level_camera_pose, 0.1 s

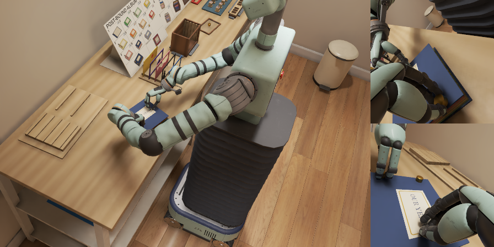R -13 1283 1155, -11 91 -39, -99 -15 -6, 1, tips 12 32 104, 20 46 106, 6 46 106. L -66 1284 1021, 1 100 1, -60 2 -80, 9, tips 12 -28 105, 20 -52 106, 5 -47 104. Base. Camera 1322, 9 76 64, 99 -11 0
R497821539489591461401485494001t500500500i500500500m500500500 L484821505501600501440502420009t500500500i500500500m500500500 B500500500

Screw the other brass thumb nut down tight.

R497824539490592461401487494006m501509505 L483821505501600501440501420012t500502500i500497500m500498500
